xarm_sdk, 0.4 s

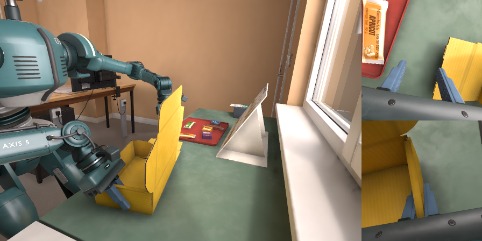R 482 -143 25, 56 12 -82, 6 -99 -10, 9. L 446 286 65, 23 -17 -96, 6 -98 19, 56. Base. Camera 722 -514 380, -26 92 -30, 96 28 3
right.set_servo_cartesian([482.4, -142.7, 25.4, -173.2, -34.0, -0.3])
right.set_gripper_position(70)
left.set_servo_cartesian([446.4, 286.2, 65.3, 168.6, -12.4, 6.2])
left.set_gripper_position(435)
base.move(0.0, 0.0, 0.0)

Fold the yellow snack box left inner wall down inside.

right.set_servo_cartesian([482.0, -145.7, 22.4, -173.5, -34.5, -0.1])
right.set_gripper_position(0)
left.set_servo_cartesian([446.5, 285.2, 35.0, 168.5, -12.2, 6.2])
